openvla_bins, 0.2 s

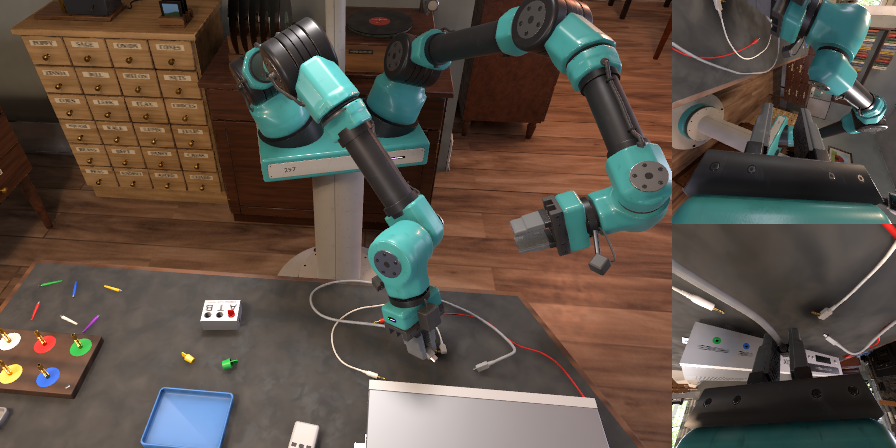R 150 215 871, 25 90 37, 75 -42 51, 14. L 328 21 872, -92 29 27, -40 -76 -52, 28. Camera 805, -1 -73 -68

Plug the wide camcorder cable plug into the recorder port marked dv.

133 133 129 133 149 149 0 128 128 128 128 128 128 76
